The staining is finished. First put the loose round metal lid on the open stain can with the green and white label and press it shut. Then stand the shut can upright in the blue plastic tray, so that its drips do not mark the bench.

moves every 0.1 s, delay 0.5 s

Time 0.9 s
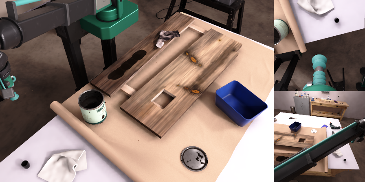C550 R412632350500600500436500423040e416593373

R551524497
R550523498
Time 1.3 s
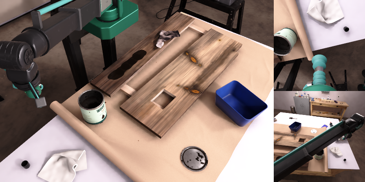C550 R431641350500600500436500423040e433601373

R550523497
R550524497
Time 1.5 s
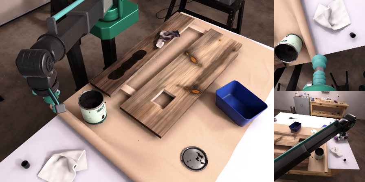C550 R439645349500600500436500423040e438603373

R550524497
R551524497
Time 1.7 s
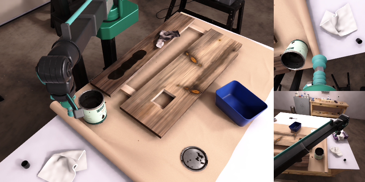C550 R450650349500600500436500423040e448608373

R551524497
R550523497
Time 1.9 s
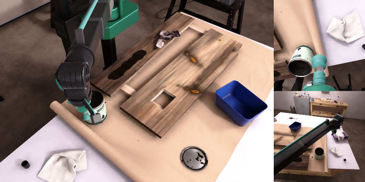C550 R463656348500600500436500423040e462614372

R549523497
R550523498
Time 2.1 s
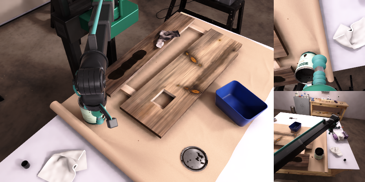C550 R471660348500600500436500423040e466617372

R550523498
R551524497
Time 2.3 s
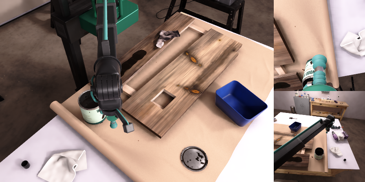C550 R481665347500600500436500423040e476621371

R550524497
R549524497
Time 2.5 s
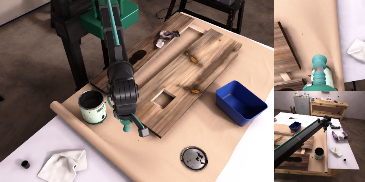C550 R492670347500600500436500423040e485626371

R548526498
R549528498
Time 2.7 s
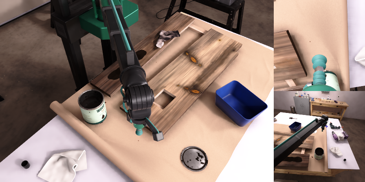C550 R503675346500600500436500423040e495630370

R547529497
R545531497
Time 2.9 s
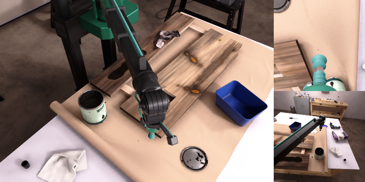C550 R516681346500600500436500423040e509637369

R541530498
R536528498
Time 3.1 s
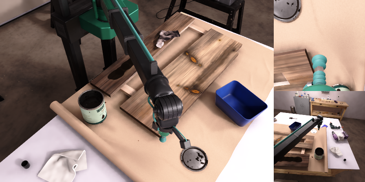C550 R524685345500600500436500423040e514639369

R529523498
R520518499
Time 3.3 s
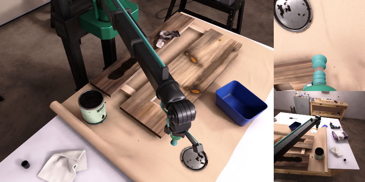C550 R536693345500600500436500423040e528647368

R512511500
R505504500
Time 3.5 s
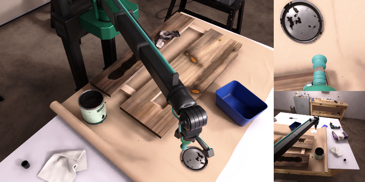C550 R545699344500600500436500423040e536653367

hold
hold
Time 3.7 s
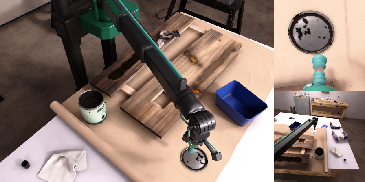C550 R550703344500600500436500423040e539655367

R500511499
R501523499500500500460
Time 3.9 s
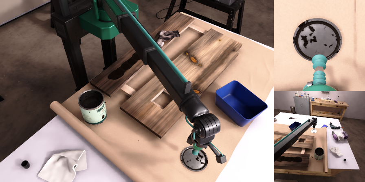C550 R554707344500600500436500423040e543659367

R501527499
R500523500
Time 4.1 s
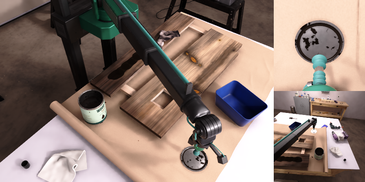C550 R555707344500600500436500423040e545660367

R500515500
R500510500
hold
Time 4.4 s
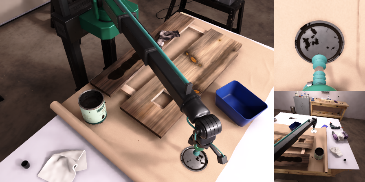C550 R555709344500600500436500423040e545661367

hold
R500501500
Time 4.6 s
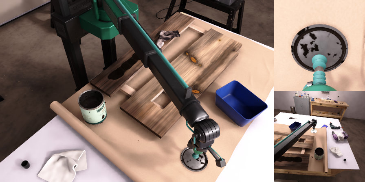C550 R555715344500600500436500423040e545667366

R500502500
R499501500
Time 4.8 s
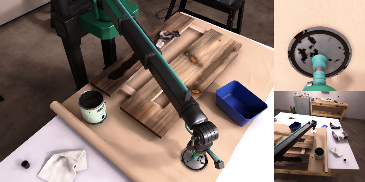C550 R555719344500600500436500423000e545671366

R496493502
R492482504
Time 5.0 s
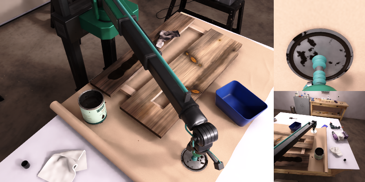C550 R555719344500600500436500423000e545671366

R486470507
R481463510
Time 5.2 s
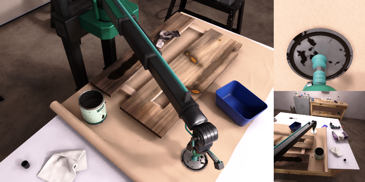C550 R555719344500600500436500423000e545671366

R476458512
R472454514
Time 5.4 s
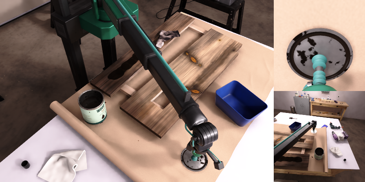C550 R555718344500600500436500423000e544670367

R468454516
R466458517
